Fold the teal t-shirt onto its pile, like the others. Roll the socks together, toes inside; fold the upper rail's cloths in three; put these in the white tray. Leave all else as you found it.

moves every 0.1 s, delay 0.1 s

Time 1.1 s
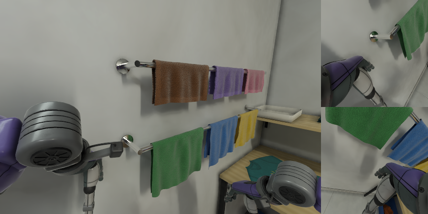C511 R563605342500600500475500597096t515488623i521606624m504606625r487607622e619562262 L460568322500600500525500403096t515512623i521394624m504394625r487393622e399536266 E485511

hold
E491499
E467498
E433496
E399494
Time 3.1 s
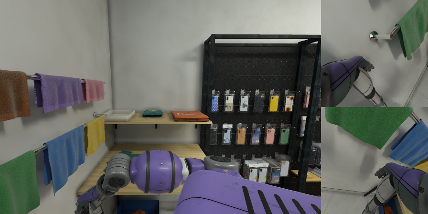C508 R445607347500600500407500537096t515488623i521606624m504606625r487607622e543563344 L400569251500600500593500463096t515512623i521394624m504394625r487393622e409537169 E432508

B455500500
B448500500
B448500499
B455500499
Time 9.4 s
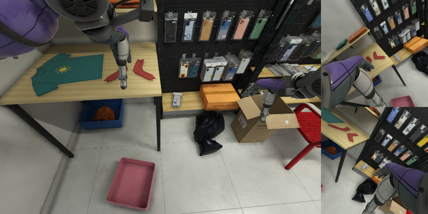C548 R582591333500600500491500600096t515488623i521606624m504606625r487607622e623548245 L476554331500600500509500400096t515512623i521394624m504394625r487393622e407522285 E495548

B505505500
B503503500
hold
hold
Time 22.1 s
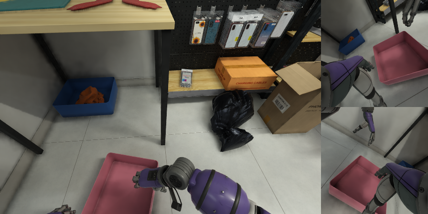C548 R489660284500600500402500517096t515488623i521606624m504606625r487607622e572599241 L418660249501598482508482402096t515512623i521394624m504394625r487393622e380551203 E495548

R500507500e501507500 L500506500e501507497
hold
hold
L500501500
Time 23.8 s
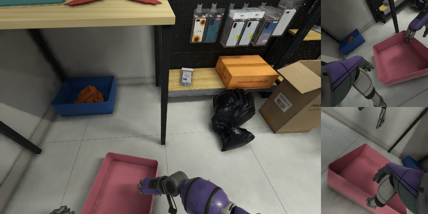C548 R488693284499600500402499518054t515513624i521582625m504584625r488582622e559602244 L418660249501598483508483402096t515512623i521394624m504394625r487393622e380552202 E495548

R501524500t500501500i500498500m500498500
R500512500t500505500i500497500m500498500
Rt500495500i500503500
hold
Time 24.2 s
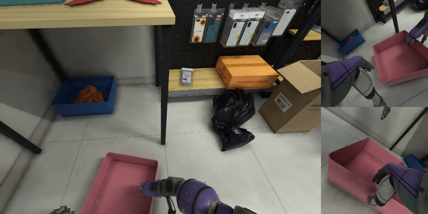C548 R488703284499600500402499518046t515518624i521577625m504580625r488580622e549602247 L418660249501598483508483402096t515512623i521394624m504394625r487393622e380552202 E495548

Rt500496500i500502500
Rt500503500i500497500m500497500r500497500
Rt500505500i500495500m500495500r500495500
Rm500495500r500495500
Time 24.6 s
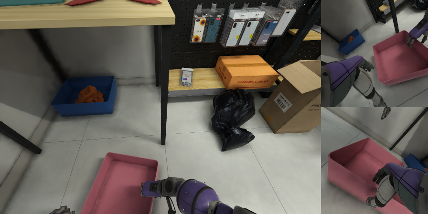C548 R488703284499600500402500518048t515515624i521578625m504578625r488579622e549602247 L418660249501598483508483402096t515512623i521394624m504394625r487393622e380552202 E495548

Rt500504500i500495500m500495500r500495500
Rt500503500i500496500m500495500r500495500
Rt500503500i500496500m500495500r500495500
Rt500503500i500496500m500495500r500495500
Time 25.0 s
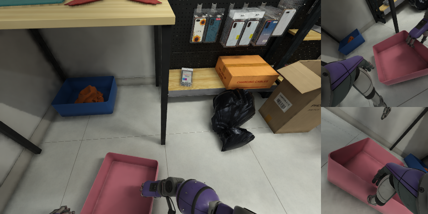C548 R488703284500600500402500518036t515521624i521572625m504572625r488573622e549602247 L418660249501598483508483402096t515512623i521394624m504394625r487393622e380552202 E495548

Rt500503500i500496500m500495500r500495500
Rt500504500i500496500m500495500r500495500
Rt500504500i500496500m500495500r500495500
Rt500504500i500496500m500495500r500495500
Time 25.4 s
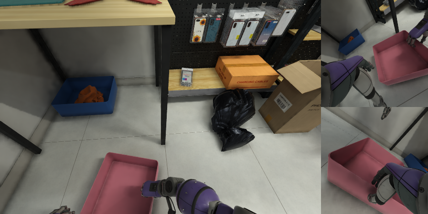C548 R488703284500600500402500518027t515524624i521567625m504565625r488566622e549602247 L418660249501598483508483402096t515512623i521394624m504394625r487393622e380552202 E495548

Rt500504500i500496500m500495500r500495500
Rt500504500i500496500m500495500r500495500
Rt500504500i500496500m500495500r500495500
Rt499504500i500495500m500495500r500494500
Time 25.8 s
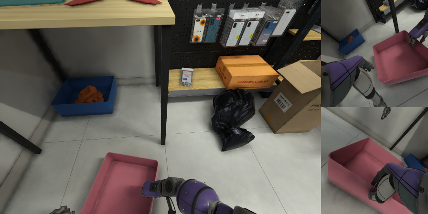C548 R488703284500600500402500518016t516529624i521562625m504559625r488560622e549602247 L418660249501598483508483402096t515512623i521394624m504394625r487393622e380552202 E495548

Rt499504500i500495500m500495500r500494500
Rt500499500i500495500m500495500r500494500
Rt500499500i500495500m500496500
Ri500495500
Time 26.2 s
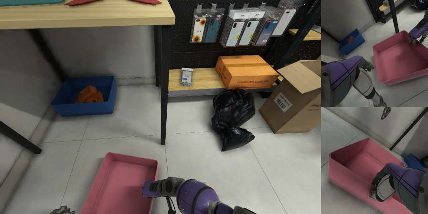C548 R488703284500600500402500518007t515532624i521556625m504553625r488553622e549602247 L418660249501598483508483402096t515512623i521394624m504394625r487393622e380552202 E495548

Rt500504499i500499499
Rt501514496i500494497m500496498
Rt500506500i500498500m500499500
Rt501506499i500498500m500498499r500496500
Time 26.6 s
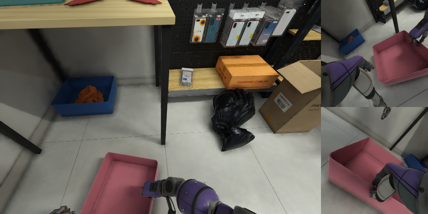C548 R488703284500600500402500518001t515534624i521551624m504550625r488551622e549602247 L418660249501598483508483402096t515512623i521394624m504394625r487393622e380552202 E495548

Rt502516494i499492497m501494497r500496498
Rt503527487i499486492m501490494r501494497
Rt503527487r501494497
Rt503528487i499486493m500490494
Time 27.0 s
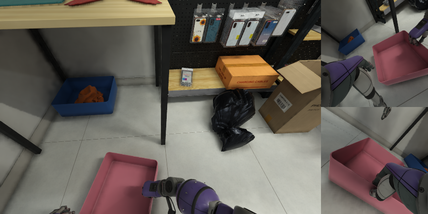C548 R488703284500600500402500518000t515537623i520549624m505550625r487550622e549602247 L418660249501598483508483402096t515512623i521394624m504394625r487393622e380552202 E495548

R500500501m500490495
hold
hold
hold
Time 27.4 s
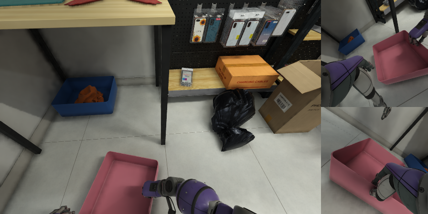C548 R488703284499600500402500518000t515537623i522549624m504549625r487549622e548602247 L418660249501598483508483402096t515512623i521394624m504394625r487393622e380552202 E495548

hold
hold
R499501501
hold
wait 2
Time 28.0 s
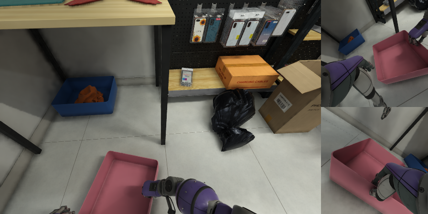C548 R488703285499600500402499518000t515537623i522549624m504549625r487549622e548601248 L418660249501598483508483402096t515512623i521394624m504394625r487393622e380552202 E495548

R507499502
R514497505
R522496507
R527496508
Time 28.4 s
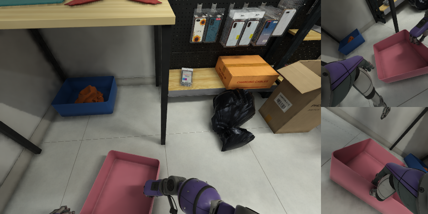C548 R491703286500600500402500518000t515537623i522549624m504549625r487549622e550601248 L418660249501598483508483402096t515512623i521394624m504394625r487393622e380552202 E495548

R533497506
R532497505
R534499503
R532499504
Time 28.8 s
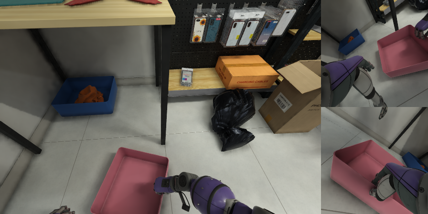C548 R503701288500600500402500518000t516537623i522549624m504549625r487548621e560601247 L418660249501598483508483402096t515512623i521394624m504394625r487393622e380552202 E495548

R533500503i497485492r501495498
R533500503
R534500503
R534500504
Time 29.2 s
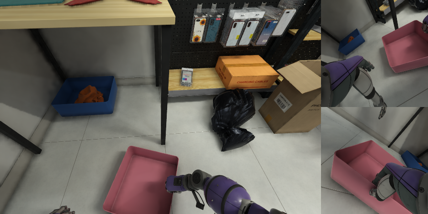C548 R519701290499600500402499518000t516537623i521549624m504548625r487547622e569599245 L418660249501598483508483402096t515512623i521394624m504394625r487393622e380552202 E495548

R532500503
R533500503
R533500502
R534500502
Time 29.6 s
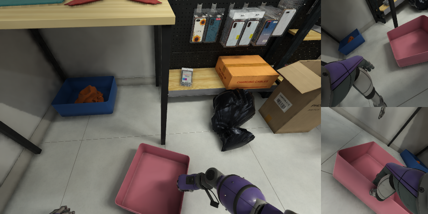C548 R531701291499600500402499518000t516537623i520549624m504548625r487547621e573598245 L418660249501598483508483402096t515512623i521394624m504394625r487393622e380552202 E495548

R532500503
R533500504e509495506
R526500503
R520500502500500499500
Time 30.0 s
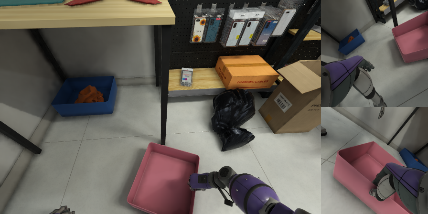C548 R544701292499600500402499518000t516537623i520550624m504548625r487547621e577597246 L418660249501598483508483402096t515512623i521394624m504394625r487393622e380552202 E495548

R509500501
Rt501527488i499484492m501492496
R500500500
hold
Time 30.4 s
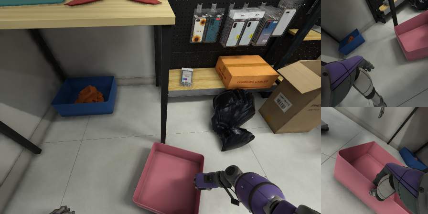C548 R550701293500600500402500518000t516537623i520550624m504548625r487547621e578596247 L418660249501598483508483402096t515512623i521394624m504394625r487393622e380552202 E495548

hold
B500498500
B499495500
B499491500
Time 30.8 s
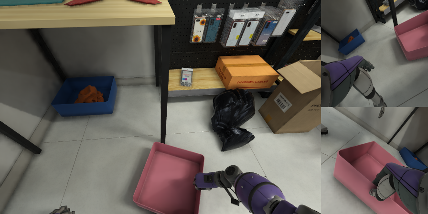C548 R550701293500600500402500518000t516537623i520550624m506548625r487547621e578596247 L418660249501598483508483402096t515512623i521394624m504394625r487393622e380552202 E495548

B498486500
B497482500
B497479500
B496476500
